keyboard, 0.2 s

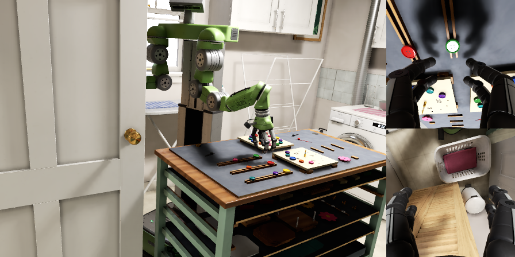R -575 418 1748, 0 100 0, 34 0 -94, 126, tips 18 -74 147, 18 74 147, -18 74 147, -18 -74 147. L 344 456 1373, 18 98 7, -37 0 93, 51, tips 19 33 146, 18 -33 147, -18 -33 147, -18 33 147. Base. Camera 522, 2 27 96, 100 -6 0

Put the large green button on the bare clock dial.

L> a12 f4 s3 e1 x1
